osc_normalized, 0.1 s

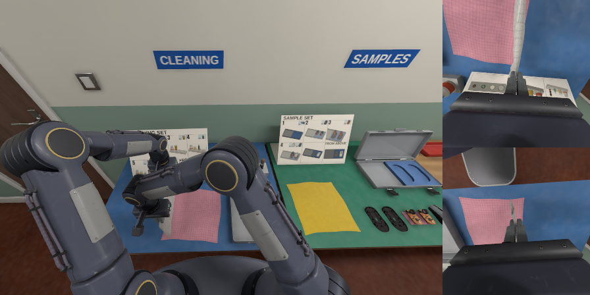R 306 227 160, 0 0 -100, -3 100 0, 3. L 497 235 159, 0 0 -100, -3 100 0, 2. Base. Camera 55 0 805, 70 -2 -71, -2 -100 0

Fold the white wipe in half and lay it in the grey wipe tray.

[0.001, -0.008, 0.001, 0.000, 0.000, 0.000, 0.90, 0.001, -0.007, 0.001, 0.000, 0.000, 0.000, 1.00, -0.009, -0.109, 0.001]
